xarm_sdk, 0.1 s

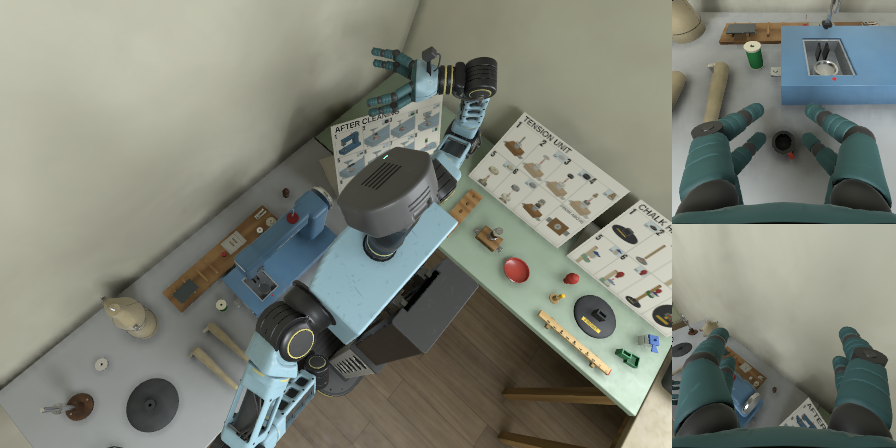R 303 -266 614, 78 56 -28, 61 -79 10, 112, tips 19 -66 131, 19 66 131, -19 66 131, -19 -66 131. L 149 220 53, 82 -2 -58, -2 -100 0, 42, tips 19 29 131, 19 -29 131, -19 -28 131, -19 28 131. Base. Camera -2 308 1290, 18 -35 -92, -73 -68 12
right.set_servo_cartesian([302.6, -265.6, 614.4, 161.1, -72.8, 55.6])
right.set_gripper_position(850)
right.move_thumb(18.6, -65.9, 131.2)
right.move_index(18.6, 65.7, 131.2)
right.move_middle(-18.6, 65.7, 131.2)
right.move_ring(-18.6, -65.7, 131.2)
left.set_servo_cartesian([148.5, 220.4, 52.6, -179.8, -54.6, -1.5])
left.set_gripper_position(317)
left.move_thumb(18.6, 29.2, 130.8)
left.move_index(18.6, -28.7, 131.1)
left.move_middle(-18.6, -28.5, 130.8)
left.move_ring(-18.6, 28.5, 130.6)
base.move(0.0, 0.0, 0.0)

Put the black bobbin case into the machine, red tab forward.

left.set_servo_cartesian([149.1, 220.9, 48.6, -179.7, -54.9, -1.4])
left.set_gripper_position(320)
left.move_thumb(18.6, 29.3, 130.8)
left.move_index(18.6, -29.5, 131.1)
left.move_middle(-18.6, -28.9, 130.5)
left.move_ring(-18.6, 28.6, 130.5)
